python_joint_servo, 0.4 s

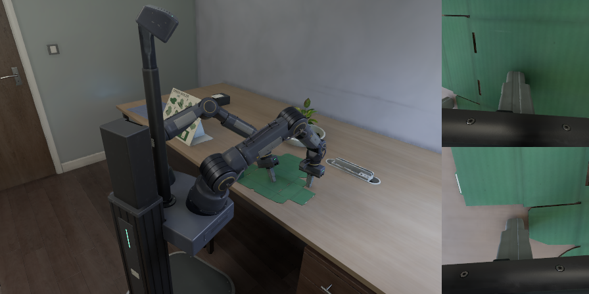R joints 20 55 -2 67 -21 53 0, 568 -392 15, 0 0 -100, 15 99 0, 0. L joints -25 82 13 56 -5 44 17, 505 -227 15, -11 -47 -88, 21 85 -48, 0. Torso joints 480. Base. Camera -651 -725 848, 72 52 -46, 58 -81 0
right.servo_j([0.345, 0.969, -0.039, 1.161, -0.369, 0.919, 0.001])
right.gripper.move(0.000)
left.servo_j([-0.429, 1.426, 0.232, 0.984, -0.079, 0.773, 0.305])
left.gripper.move(0.000)
torso.move(0.480)
base.move(0.000, 0.000, 0.000)

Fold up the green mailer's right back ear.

right.servo_j([0.326, 0.986, -0.045, 1.160, -0.371, 0.907, 0.024])
left.servo_j([-0.430, 1.450, 0.227, 0.973, -0.083, 0.771, 0.303])
torso.move(0.479)
